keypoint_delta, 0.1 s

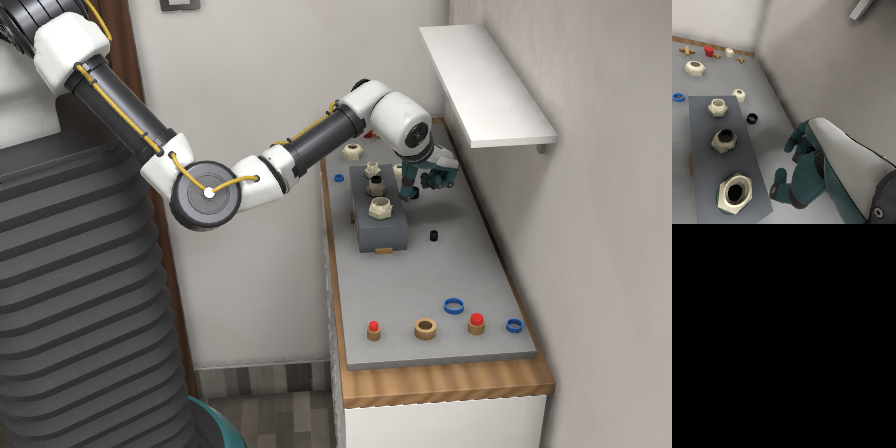R 121 699 1179, -11 99 11, 69 -1 73, 14, tips 17 26 107, 18 66 108, 7 43 74, -10 40 66, -21 39 59. Base. Camera 796, -2 54 84, 100 3 0

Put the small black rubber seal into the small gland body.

R508518496516502488509502483t500500499i500499499m499500500r499500500l500501500 B500500500
